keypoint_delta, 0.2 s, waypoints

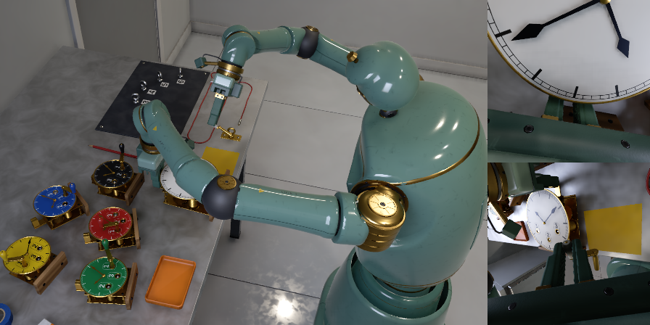R -36 860 1027, -28 79 -55, 13 60 79, 11. L -174 984 924, 1 100 -1, -29 0 -96, 12. Camera 1009, 4 70 71, 100 -5 0

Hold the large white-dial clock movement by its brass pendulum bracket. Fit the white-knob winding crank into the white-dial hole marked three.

R512505483485482491470469473 L500500500503500511496500487
